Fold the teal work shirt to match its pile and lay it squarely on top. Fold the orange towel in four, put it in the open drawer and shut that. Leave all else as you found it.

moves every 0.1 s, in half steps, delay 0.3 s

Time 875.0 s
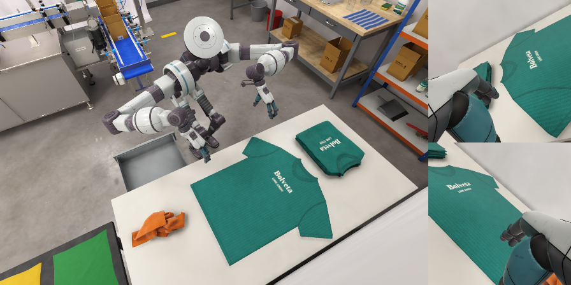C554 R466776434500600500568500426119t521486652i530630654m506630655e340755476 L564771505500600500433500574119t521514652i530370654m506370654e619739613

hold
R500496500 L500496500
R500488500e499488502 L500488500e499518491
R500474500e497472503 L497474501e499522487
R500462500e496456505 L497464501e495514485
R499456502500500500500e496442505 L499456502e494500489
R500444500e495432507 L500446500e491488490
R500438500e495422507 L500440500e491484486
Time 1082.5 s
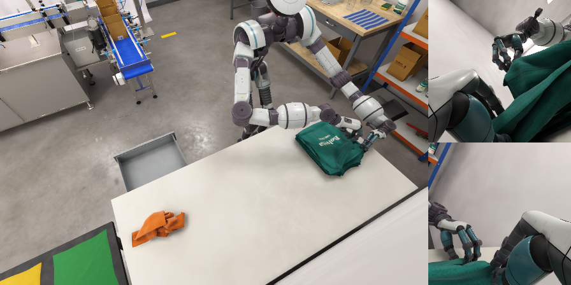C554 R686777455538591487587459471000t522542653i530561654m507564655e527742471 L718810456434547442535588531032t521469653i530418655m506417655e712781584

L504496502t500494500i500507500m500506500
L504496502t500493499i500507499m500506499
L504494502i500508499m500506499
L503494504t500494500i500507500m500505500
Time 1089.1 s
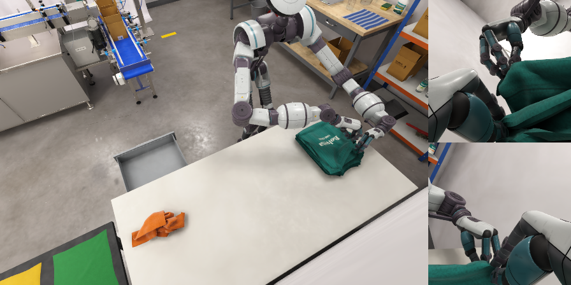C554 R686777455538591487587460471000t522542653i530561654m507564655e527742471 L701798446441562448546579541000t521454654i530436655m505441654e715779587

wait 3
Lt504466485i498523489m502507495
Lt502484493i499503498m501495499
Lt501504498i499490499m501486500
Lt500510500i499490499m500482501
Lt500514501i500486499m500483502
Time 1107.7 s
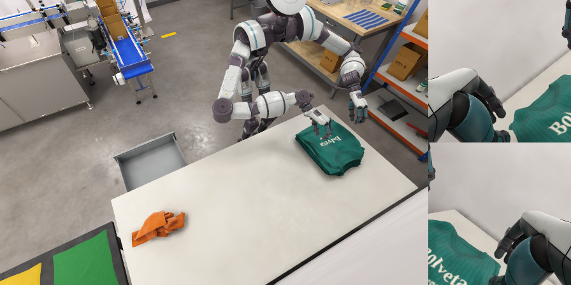C554 R644776460524591467554459427032t521532653i530584654m506584654e501741477 L697776484510590457477544587023t522463653i530421654m506420654e736765632

hold
R500500500500500500500
hold
hold
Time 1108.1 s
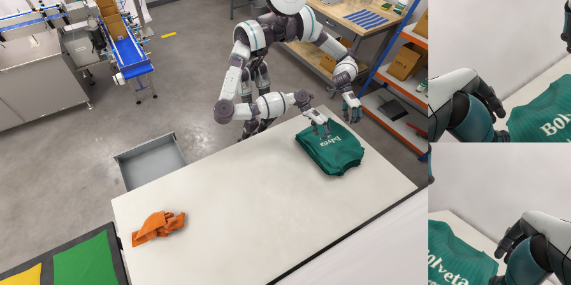C554 R644777460524590464551457426032t521532653i530584654m506584654e502742477 L693777485514590458471544585023t522463653i530421654m506420654e733770629

hold
L500504500
hold
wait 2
Rt501500500i500501501
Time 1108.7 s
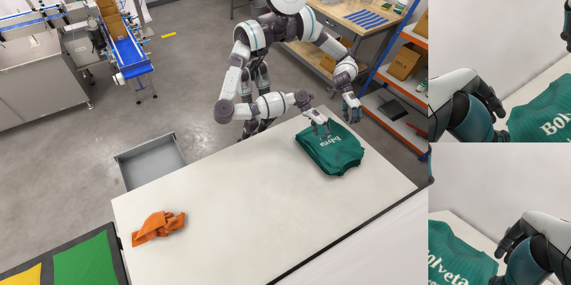C554 R644777460525590464551457426032t521532653i530584654m506584654e502742477 L693778485514590459471544585023t522463653i530421654m506420654e733770629

Rt522509500i501518502m500508503
Rt552532489i503549496m500535506
Rt563556470i506571481m500575494
Rt543572451i506568470m501587475
Rt505569447i505547469m501568468
Rt485547462
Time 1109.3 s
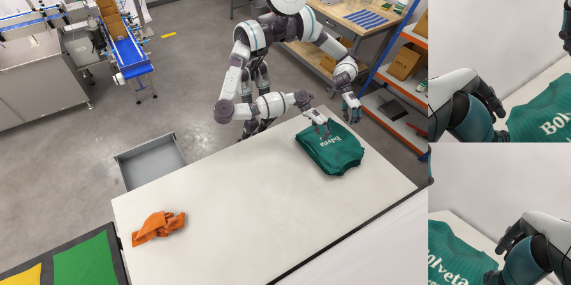C554 R644777460525590464551457426039t543540653i531603656m505595658e502742477 L693777485514590458471544585023t522463653i530421654m506420654e733770629

Rt485522482m500513487
Rt491507495i501503496
Rt496503499 Li500499500
Rm500501499 Lt521490500i501482502m500492503
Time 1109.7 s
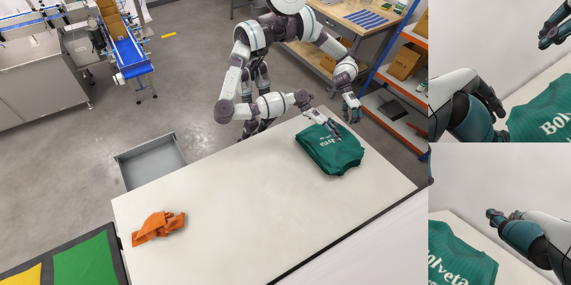C554 R644777460525590464551457426039t582621596i537674623m506685631e502742477 L693777485514590458471544585023t522463653i530421654m506420654e733770629

Rt499500501 Lt549471489i503450496m499472506
Lt561448471i506423481m499421494
Lt544434452i507423465m500407476
Lt510434446i504456475m501424468
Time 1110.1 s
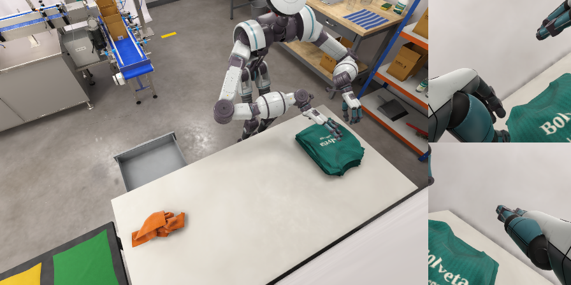C554 R644777460525590464551457426034t573628591i538677620m506689626e502742477 L693777485514590458471544585024t525462653i530417655m506419655e733770629

Lt489455463i502482486m501463475
Lt486479484i501491491m501486487
Lt488494499m500495494
R500508500 L499508502t497498500
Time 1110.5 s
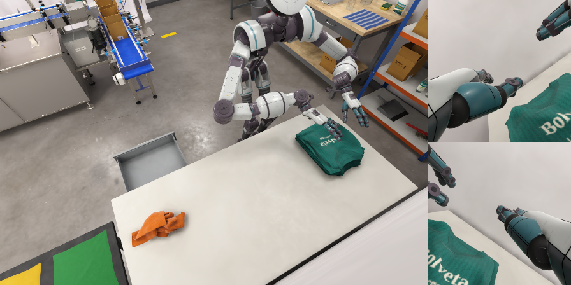C554 R644777460525590464551457426035t573628592i538677619m506689626e502742477 L693777485514590458471544585047t590395609i537331628m505324639e733770629

R500538500 L497536501
R499570502 L495566502t498499499
R498586504e496540516 L495584502t499499499e479530523
R500586504e497536514 L495584502t498499500e479528523
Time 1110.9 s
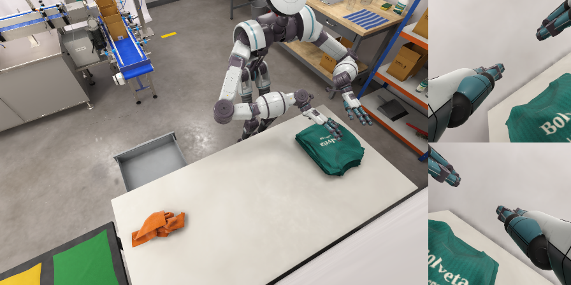C554 R644777460525590464551457426035t573628592i538677619m506689626e502743477 L693778485514590458471544585036t574373593i538323620m506311626e733770629

R500586504498500499500e498536517 L495584502e479528521
R499586506e500540518 L492584503e477530520
R497586505e499538520 L494584504e475530519
R498580504e500534518 L494576504e476528517
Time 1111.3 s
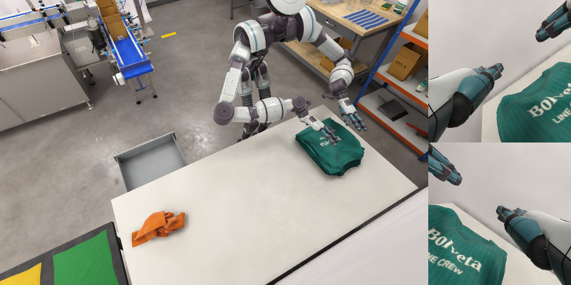C554 R644793461524590464551457426035t573628592i538677619m506689626e502750480 L693793485514590459471544585036t574372592i538323619m506310625e729776633

R499550502 L496548503t501500500
hold
hold
hold
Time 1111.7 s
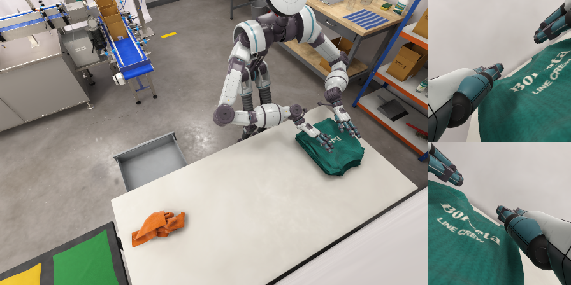C554 R643812462525590464551456426035t573628592i538677619m506689626e502759484 L691811486514590459471544585036t573372592i538323619m506310625e723783637

Lt498499500
L501500498
hold
L501498498t501500500
Lt501500500
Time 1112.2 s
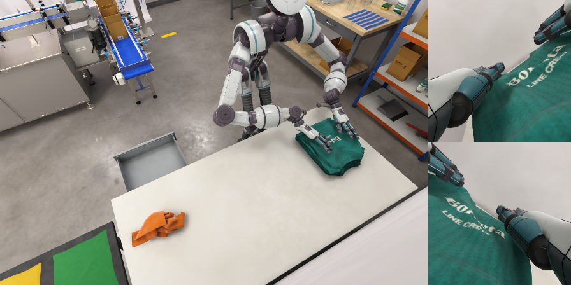C554 R643812462525590464551456426035t573628592i538677619m506689626e502759484 L691812486514590458471544585037t576373592i538323619m506310625e723783637

hold
hold
R500502500 Lt499500500
R500506500 L500506500t497499500
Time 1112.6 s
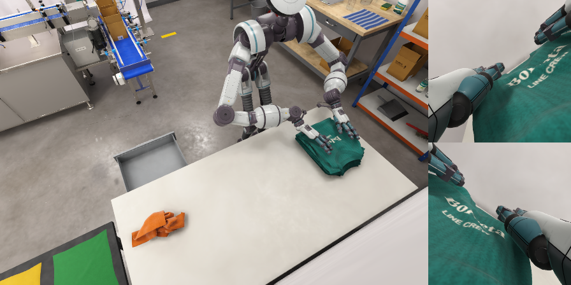C554 R643812462525590464551456426035t573628592i538677619m506689626e502759484 L691811486514590458471544585036t576373592i538323619m506310625e723783637

R500510500 L500510500
R500512500 L499512502
R500512500 L500512500
R500512500 L502512501
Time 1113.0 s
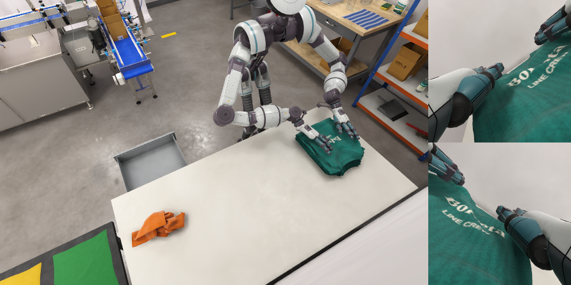C554 R643813462525590464551456426035t573628592i538677619m506689626e502759484 L691812486514590459471544585036t574372592i538323619m506310625e723783637

R500512500 L500512500
R501512498 L500512500
R501512498 L500514500501500498500
R500512500 L502514501
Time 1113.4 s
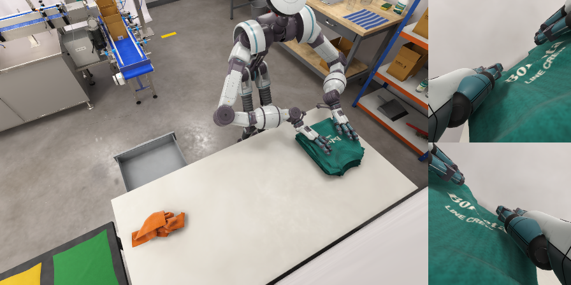C554 R643815462525590464551456426035t573628592i538677619m506689626e502760485 L691814486514590458471544585035t572372592i538323619m506310625e722784638

R499512502 L499512502
R500512500 L499512502
R500512500 L500512500
R500514500 L500512500
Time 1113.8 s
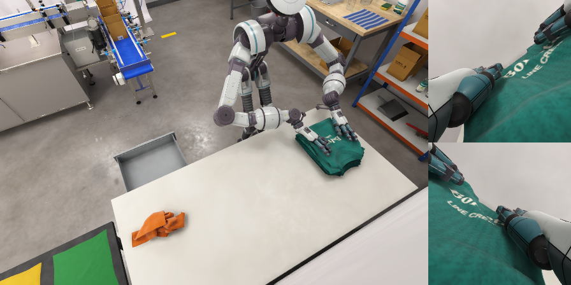C554 R644818462525590464551456426035t573628592i538677619m506689626e502762486 L691817486514590459471544585035t572372592i538323619m506310625e721785638

R500514500e503500499 L500512500
R500512500 L500512500
R500512500 L500512500
R499514502500498500500 L500514500
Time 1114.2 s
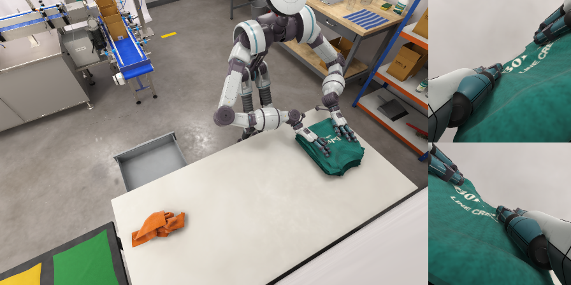C554 R644820462525590464551456426035t573628592i538677619m506689626e502763486 L691819486514590459471544585036t572372592i538322619m506310625e721786638

R500514500 L500514500
R500510500 L500510500i500501501m501501501
L500506500500500500500
R500500500i500500501 L500500500
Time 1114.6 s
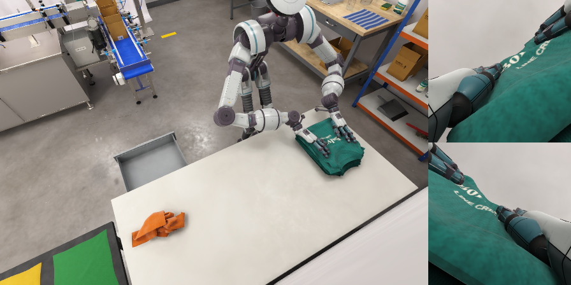C554 R643822462525590464551456426035t573628592i538677619m506689626e502763487 L691821486514590459471544585036t572372592i538322619m506310625e720786639

hold
Li500502501
hold
Ri499499501 Lt500500501i500501501
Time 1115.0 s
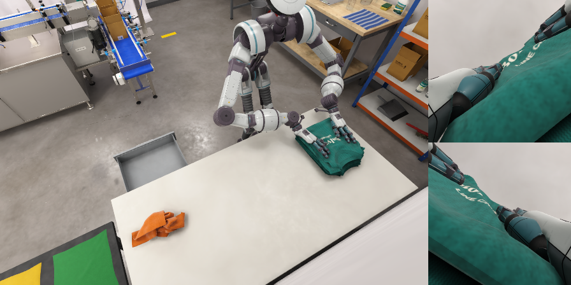C554 R643823462526590464551456426036t572628592i538678619m506690625e502763487 L691822486515590458472544585036t572372591i538322619m507310625e719787639

Lm500501502
Lm499501502
Lt501500500i500501502
R503500499m500499501
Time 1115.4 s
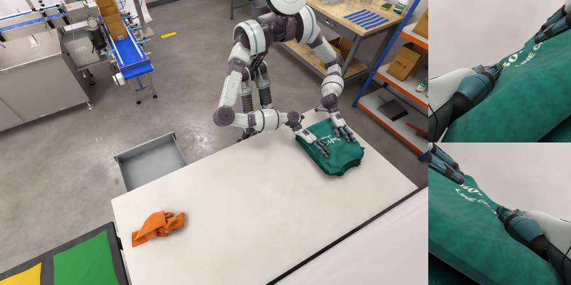C554 R643823462526590464551456426036t572628592i538678619m506690625e502763487 L691822486515590458471544585035t572372592i538323619m507310625e719787639

R503490499 L500490500
R500474500t499500500 L502478501t497499500
R498458499i501500500m500500501 L504462502
R497446501 L505452503m500500499
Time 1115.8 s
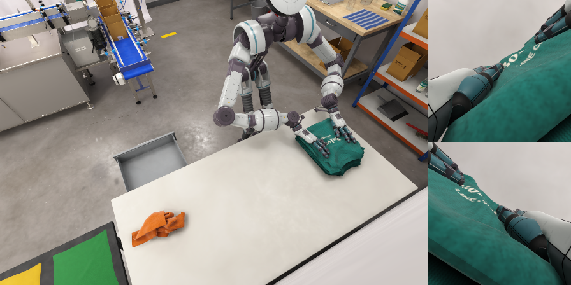C554 R643823462525590464551456426035t572628592i537677620m506690625e502763487 L691822486515590458472544585036t575373592i538323619m506310626e719787639

R496438500501502503500t501500500m500501500e496470485 L506440505t501500500i500499499
R493436501e496464482 L506438505502502501500t501500500
R492434498503500504500m500500499e494462481 L504438504505502503500
R488440496506500505500e490462484 L507442504507500504500
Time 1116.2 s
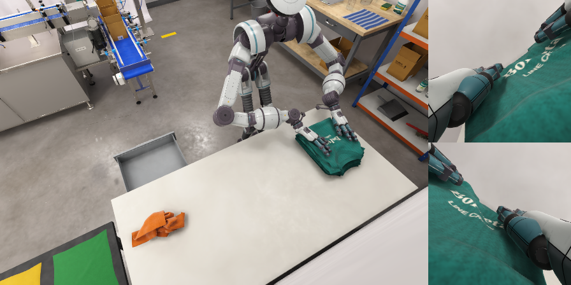C554 R643816462525590464551456426035t571628592i538677620m506690626e501761486 L692815487514590458471544585034t572372592i538324621m506311627e721785639

R482438491508500506500e485458486 L507440504509500504500
R475440488509500504500e479452488 L507442504510500503500
R467442486509500504500 L507444504512500504500
R462444481510500507500 L507444504512500504500
